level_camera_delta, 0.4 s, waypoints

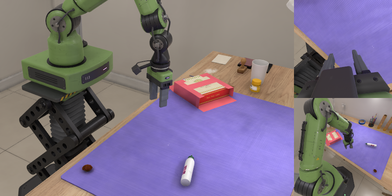R 60 645 1174, 0 100 0, 52 0 -85, 53. Camera 750, 1 48 88, 100 -3 0

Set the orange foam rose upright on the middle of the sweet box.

R409501386500500500500
